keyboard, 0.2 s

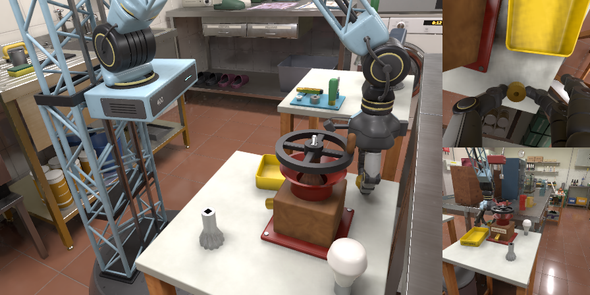R 297 478 636, 0 100 0, 23 0 97, 29, tips 0 -27 175, 30 95 177, 0 25 178, -30 94 177. Camera 1357, -4 50 87, 100 8 0

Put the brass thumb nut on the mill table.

> f5 x15
